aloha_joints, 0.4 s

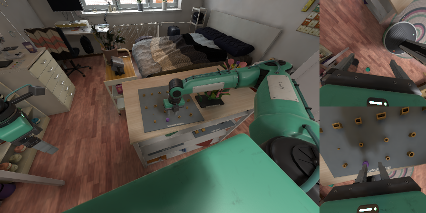R joints 88 56 -104 122 79 -77 76, 478 -240 910, 1 -1 -100, -14 -99 1, 34. L joints 98 66 -81 133 -77 100 -168, 411 285 1103, -1 1 -100, -83 -55 0, 110. Torso joints 659. Base. Camera 137 -18 1449, 60 -24 -76, -36 -93 1
[1.717, 1.150, -1.418, 2.324, -1.336, 1.747, -2.927, 1.00, 1.531, 0.976, -1.822, 2.134, 1.379, -1.340, 1.327, 0.31, 0.659, 0.000, 0.000, 0.000]

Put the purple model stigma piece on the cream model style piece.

[1.717, 1.150, -1.418, 2.325, -1.337, 1.746, -2.926, 1.00, 1.494, 0.901, -1.831, 2.129, 1.337, -1.319, 1.408, 0.31, 0.659, 0.000, 0.000, 0.000]
